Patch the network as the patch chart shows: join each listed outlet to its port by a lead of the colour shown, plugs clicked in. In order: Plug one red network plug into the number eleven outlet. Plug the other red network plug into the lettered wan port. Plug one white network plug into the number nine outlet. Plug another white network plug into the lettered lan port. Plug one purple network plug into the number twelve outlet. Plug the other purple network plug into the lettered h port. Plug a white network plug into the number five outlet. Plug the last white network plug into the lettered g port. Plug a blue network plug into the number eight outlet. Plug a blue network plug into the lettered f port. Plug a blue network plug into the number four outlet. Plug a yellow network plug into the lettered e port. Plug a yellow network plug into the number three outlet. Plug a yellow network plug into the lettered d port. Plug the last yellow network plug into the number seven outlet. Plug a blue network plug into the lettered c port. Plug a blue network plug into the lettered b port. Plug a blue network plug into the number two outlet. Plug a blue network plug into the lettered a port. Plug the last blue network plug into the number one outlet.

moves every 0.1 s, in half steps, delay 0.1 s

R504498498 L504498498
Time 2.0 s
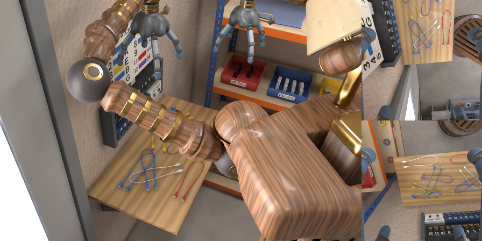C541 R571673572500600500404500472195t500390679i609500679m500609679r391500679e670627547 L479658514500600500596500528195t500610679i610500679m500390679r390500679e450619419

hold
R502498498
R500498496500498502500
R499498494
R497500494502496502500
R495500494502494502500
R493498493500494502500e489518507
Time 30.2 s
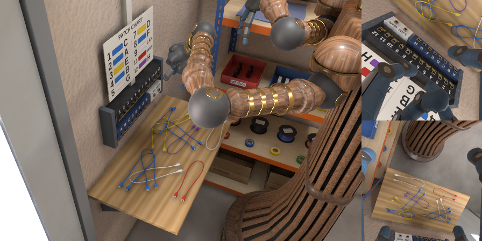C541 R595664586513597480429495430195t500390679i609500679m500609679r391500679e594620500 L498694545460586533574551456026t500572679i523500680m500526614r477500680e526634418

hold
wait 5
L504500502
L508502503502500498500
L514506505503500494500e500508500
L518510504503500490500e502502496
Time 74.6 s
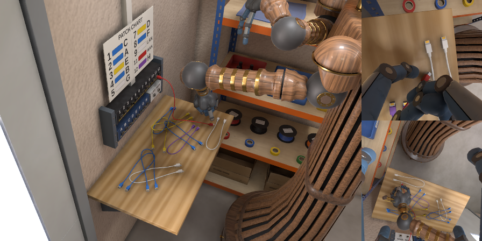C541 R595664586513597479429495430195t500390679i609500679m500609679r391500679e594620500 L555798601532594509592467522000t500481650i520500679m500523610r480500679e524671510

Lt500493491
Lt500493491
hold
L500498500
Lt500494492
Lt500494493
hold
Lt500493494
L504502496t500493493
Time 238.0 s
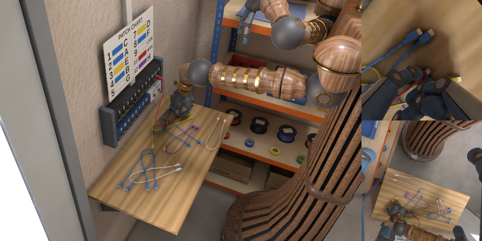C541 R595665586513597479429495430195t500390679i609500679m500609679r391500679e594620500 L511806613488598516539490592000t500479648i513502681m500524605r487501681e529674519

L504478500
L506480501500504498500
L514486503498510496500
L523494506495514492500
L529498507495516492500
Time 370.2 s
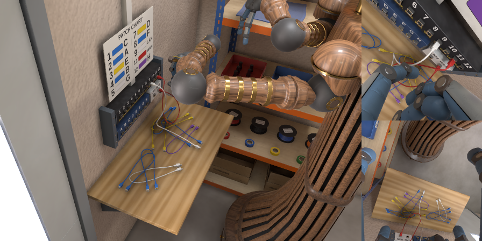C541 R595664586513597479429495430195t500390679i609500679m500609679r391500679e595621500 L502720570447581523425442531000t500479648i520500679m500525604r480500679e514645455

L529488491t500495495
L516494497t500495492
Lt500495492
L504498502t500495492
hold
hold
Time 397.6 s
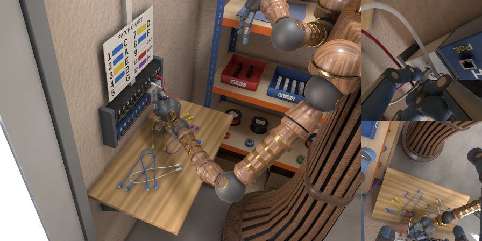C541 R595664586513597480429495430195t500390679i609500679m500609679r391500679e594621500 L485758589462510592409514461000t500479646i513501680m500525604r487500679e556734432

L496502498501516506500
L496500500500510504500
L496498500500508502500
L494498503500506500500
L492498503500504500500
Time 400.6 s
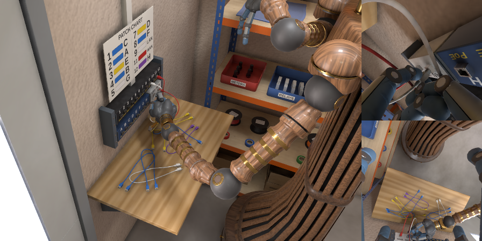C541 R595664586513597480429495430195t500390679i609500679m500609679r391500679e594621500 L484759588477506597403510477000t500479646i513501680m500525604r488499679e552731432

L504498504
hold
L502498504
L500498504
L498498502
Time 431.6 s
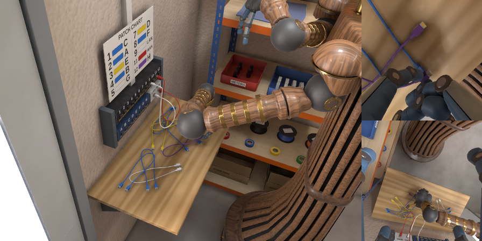C541 R595664586513597479429495430195t500390679i609500679m500609679r391500679e594621500 L541799562500600501554499584000t500479647i511501679m500525604r483498682e520693467

L502514498
L502510502
L502506502
hold
hold
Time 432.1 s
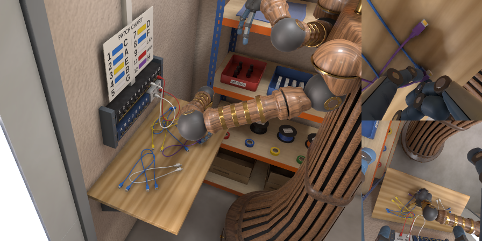C541 R595664586513597479429495430195t500390679i609500679m500609679r391500679e595621500 L540802562500600501554499584000t500479647i511501679m500524605r483499682e521694466

hold
L502500504
L502502504
L502504504
L502504504
L502502502
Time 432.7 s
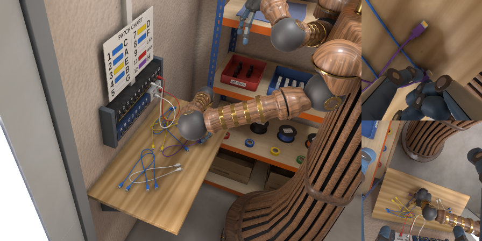C541 R595664586513597480429495430195t500390679i609500679m500609679r391500679e595621500 L540803562500600501554499584000t500479647i511501679m500525604r483499682e521695467

hold
hold
hold
Lt500495493i508500501r492503501
Lr492504501
Li508500501r492505501
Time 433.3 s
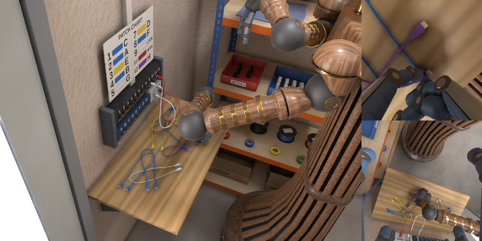C541 R595664586513597480429495430195t500390679i609500679m500609679r391500679e595621500 L540803562500600501554499584000t500479646i512501679m500524605r483499682e521695467

Lt500495494i508500500r492501500
Lt500495495i503499500r498498499
Lt500495495i501499499r502497497
Lt500495496i499499500r506498497
Lt500495496r505499497
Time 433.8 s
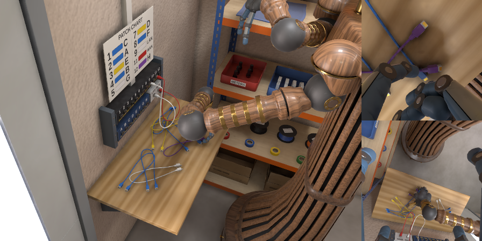C541 R595664586513597480429495430195t500390679i609500679m500609679r391500679e595621500 L540803562500600501554499584000t500479648i521501679m500525604r475501682e521695467

hold
hold
Lt500495492
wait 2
L502496502t500495494
L502492502502502498500t500495495
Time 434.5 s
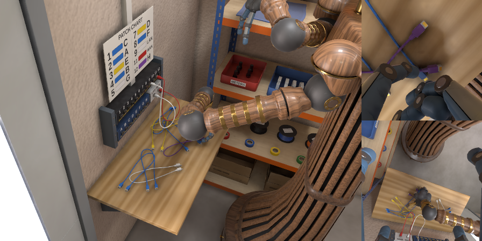C541 R595664586513597480429495430195t500390679i609500679m500609679r391500679e595621500 L540803562500600501554499584000t500479647i520500679m500525604r480500679e521695467

L502490504504506496500t500495495
L500490504505512493500
L501492506507516489500t500495492
L499494508511520485500
L499494508513524483500t500495492e504510478
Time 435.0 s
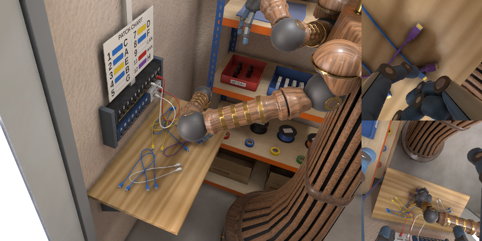C541 R595664586513597479429495430195t500390679i609500679m500609679r391500679e595621500 L540801563506600505560493579000t500479648i520500679m500524605r480500679e521694464

L499496510513526483500e506514479
L499498510513526483500
L501498510513526483500t500495495
L499498510512526481500
L499498512512524481500t500495495
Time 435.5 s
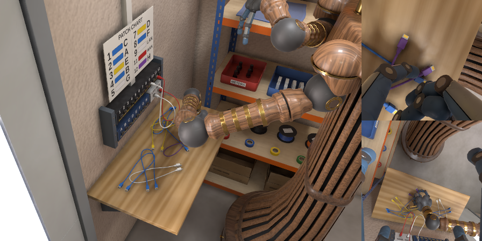C541 R595664586513597480429495430195t500390679i609500679m500609679r391500679e595621500 L540801566523597512574475563000t500479646i520500679m500525604r480500679e522696460

L499500510515524483500t500495496
L501500510515526483500t500495495
L499498510511524485500t500495492
L501500508509520487500t500495492
L501500506507514491500t500495492
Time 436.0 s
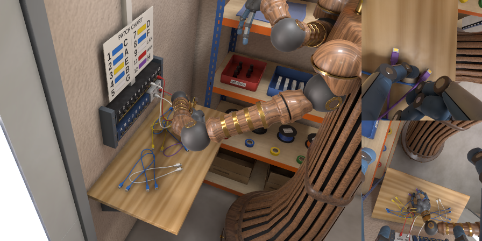C541 R595664586513597480429495430195t500390679i609500679m500609679r391500679e595621500 L540800568542589516580455539000t500479648i520500679m500524605r480500679e524702461

L502498504503508494500
Lt500495494
hold
L502500502t500495495
Lt500495495
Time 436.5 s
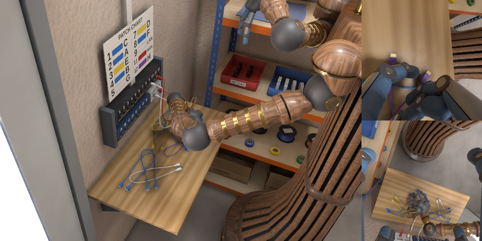C541 R595664586513597480429495430195t500390679i609500679m500609679r391500679e595621500 L540800569550585515580448530000t500479646i520500679m500525604r480500679e525704463

Lt500495496
Lt500495495
L504500500t500495492
L508504495500502502500
L511510491t500495492
L513514489500502502500
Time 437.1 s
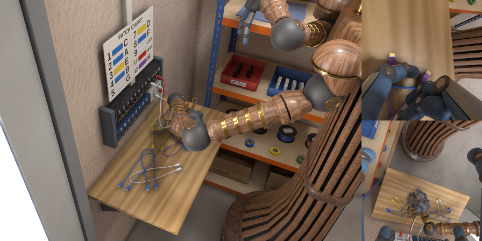C541 R595664586513597479429495430195t500390679i609500679m500609679r391500679e595621500 L541801569549586515581449529000t500479646i520500679m500524604r480500679e525704463

L511516489500502504500
L509518489t500495495
L507516493
L504512498t500495495
L502506500t500495496
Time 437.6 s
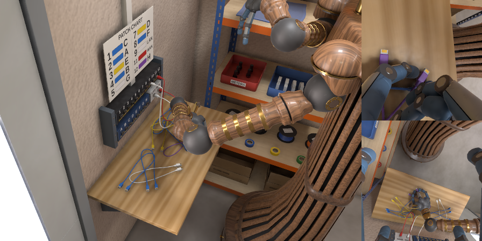C541 R595664586513597480429495430195t500390679i609500679m500609679r391500679e595621500 L543806566548587515582450528000t500479647i520500679m500525604r480500679e526706461

Lt500495495
Lt500495492
Lt500495492
Lt500495492
L504498502
L506500503t500495494
L510500503
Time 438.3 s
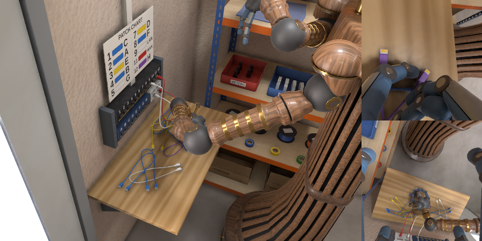C541 R595664586513597480429495430195t500390679i609500679m500609679r391500679e595621500 L543807566548587515582450528000t500479646i520500679m500524604r480500679e527706461

L512500503t500495495
L510500503t500495495
L506504501t500495496
L500504500t500495495
L496502498t500495492
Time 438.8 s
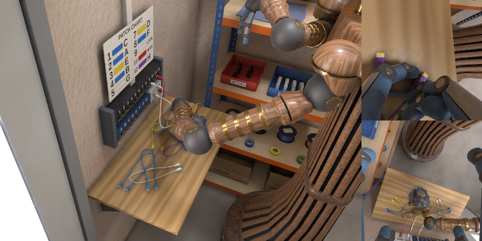C541 R595664586513597480429495430195t500390679i609500679m500609679r391500679e595621500 L545807567548587515582450528000t500479648i520500679m500524605r480500679e527707461

L494500497
L496498498t500495492
L498498500i500499499
Li500499500
Lt500495495
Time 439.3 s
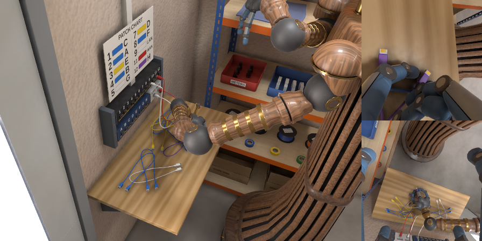C541 R595664586513597480429495430195t500390679i609500679m500609679r391500679e595621500 L543808566548587515582450528000t500479646i520500679m500525604r480500679e527707461

hold
L502498500t500495495
Lt500495495
hold
Lt500495492
L502498500
Lt500495492
hold
Lt500495494
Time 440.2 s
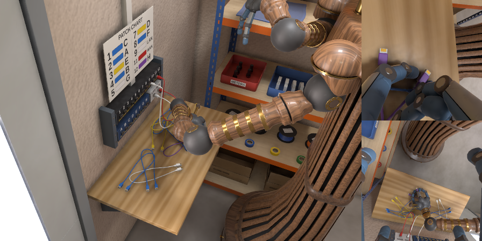C541 R595664586513597479429495430195t500390679i609500679m500609679r391500679e595621500 L543808566548587515582450528000t500479646i520500679m500524605r480500679e527707461

Li492500499r508500499
Lt500495495
Lt500495495i492500499r508500499
Lt500495496i492500499r508500499
Lt500495495i492501499
Lt500495492r508500499
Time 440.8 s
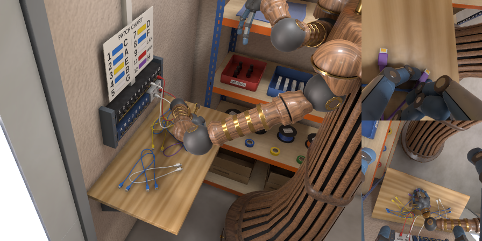C541 R595664586513597480429495430195t500390679i609500679m500609679r391500679e595621500 L543807566548587515582450528000t500479648i515500680m500524605r485500680e527707461

Li491501497
Li487500494r511499496
Li484499491r515498492
Li484498491r516498491
hold
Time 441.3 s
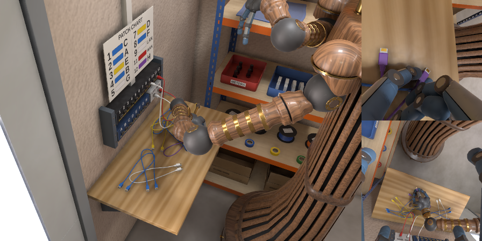C541 R595664586513597480429495430195t500390679i609500679m500609679r391500679e594621500 L543807566548587515582450528000t500479646i514501682m500524604r486500682e527707461

hold
L502498502t500495495i495499496
L502492502t500495496
L504482502i494500496
L504472500t500495492i486501492
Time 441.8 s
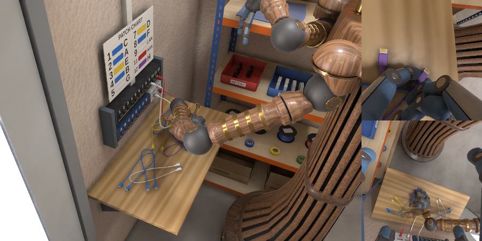C541 R595664586513597480429495430195t500390679i609500679m500609679r391500679e594621500 L543807566548587515582450528000t500479647i517499682m500524605r488499681e527706461

L502466500i484501491
L504466502t500495492r513499493
L504472504
L504480504
L502490502
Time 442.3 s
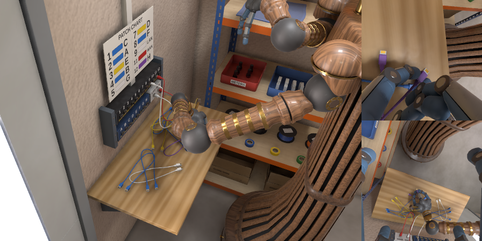C541 R595664586513597480429495430195t500390679i609500679m500609679r391500679e595621500 L543799566548587515582450528000t500479645i516500681m500524604r488498681e525702459

L502496500
hold
hold
L498492502
L493482507498498500500
L485472509498494500500
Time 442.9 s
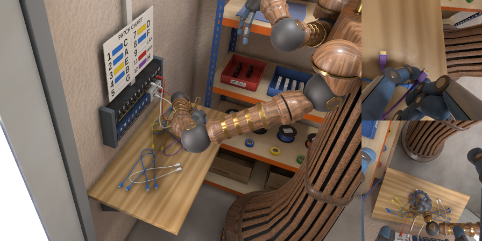C541 R595664586513597480429495430195t500390679i609500679m500609679r391500679e595621500 L543797566548587515582450528000t500479645i516500681m500524605r488498681e524701459

L481466510498488500500
L479458510496480498500
L477454508496474496500
L482454506494470497500
L488452503494466497500
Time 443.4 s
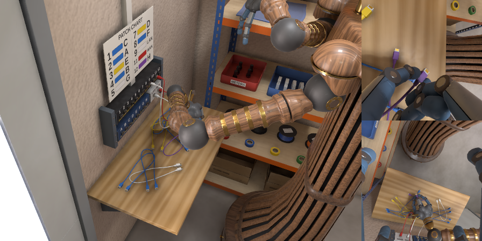C541 R595664586513597479429495430195t500390679i609500679m500609679r391500679e595621500 L537787568546587519576450542000t500479645i516500681m500525604r488498681e522696457

L496450498494464497500e499486466
L501450494493464495500
L507450493495464494500
L507450491495464494500
L509450491495466494500
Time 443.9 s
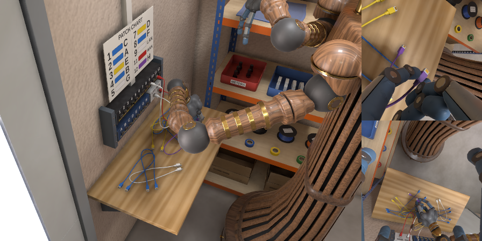C541 R595664586513597479429495430195t500390679i609500679m500609679r391500679e594621500 L535774568542586529555451567000t500479645i516500681m500524605r488498681e522691447

L509448491495466494500
L509448491495464492500
L509450491497464492500
L509450493497466492500
L509450491497466492500
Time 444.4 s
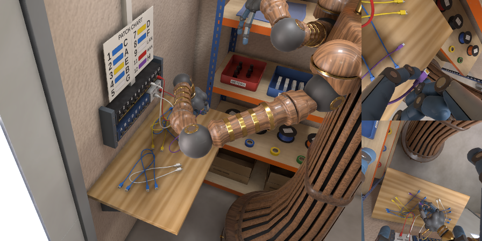C541 R595664586513597479429495430195t500390679i609500679m500609679r391500679e594621500 L536760565535585539525451584000t500479645i516500681m500525604r488498681e522684436

L509450491497464492500
L509448491497464492500
L509448491499464492500e509484467
L509448491499464492500e509484471
L511450493499466492500e509486469
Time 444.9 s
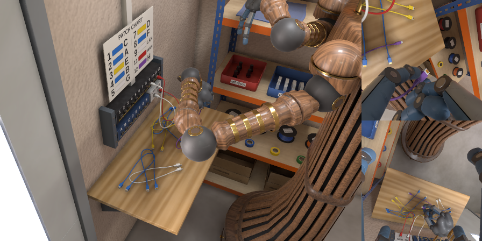C541 R595664586513597479429495430195t500390679i609500679m500609679r391500679e594621500 L538746563526584548492452588000t500479645i516500681m500524605r488498681e524677426

L511450493499466492500e508484473
L509450493501464492500
L508450495501464492500
L504450500501464492500
L500452504501464494500
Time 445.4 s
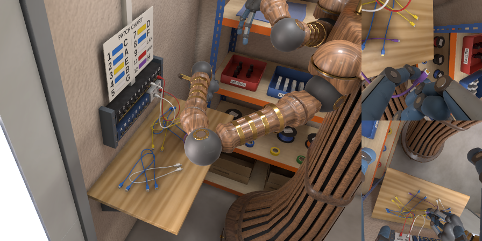C541 R595664586513597479429495430195t500390679i609500679m500609679r391500679e594621500 L539732561514582555459454579000t500479645i516500681m500525604r488498681e526671418

L497452510501466494500
L493452515503466492500
L491454515503464494500
L491454515503464494500
L491452517505464493500
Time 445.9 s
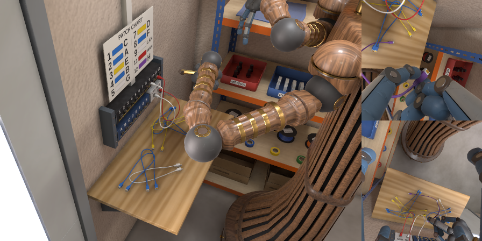C541 R595664586513597479429495430195t500390679i609500679m500609679r391500679e594621500 L536719563499580559432456559000t500479645i516500681m500524605r488498681e525667419

L489454517506464495500
L491454517506464495500
L491452517506464495500
L491452517506464495500
L491454517506464495500
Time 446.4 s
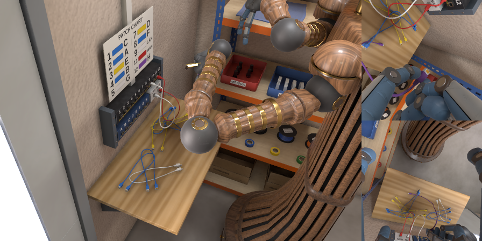C541 R595664586513597480429495430195t500390679i609500679m500609679r391500679e594621500 L532705567483578561414458529000t500479645i516500681m500525604r488498681e522664425

L491454517506464497500
L491454517506464497500
L492452519506464497500
L490452519506466497500
L490456519506470499500
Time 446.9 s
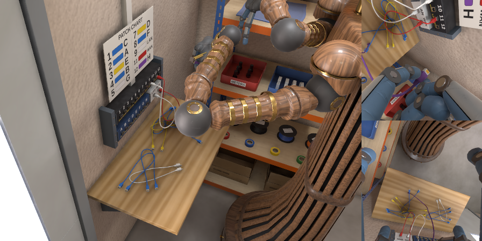C541 R595664586513597480429495430195t500390679i609500679m500609679r391500679e594621500 L529694571467575557408461499000t500479645i516500681m500524605r488498681e518658437

L490462519504476500500
L491484515500482500500
L493510513496488502500
L497540512489496507500e495494533
L499564512483500510500e496494541
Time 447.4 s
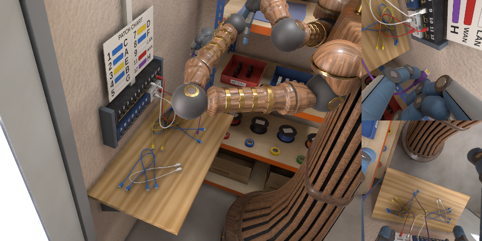C541 R595664586513597480429495430195t500390679i609500679m500609679r391500679e594621500 L525686575455574550410463476000t500479645i516500681m500525604r488498681e515653448

L500576520477500510500
L499578530473500510500
L494574543471500513500
L490570551471500513500
L483564556471500513500
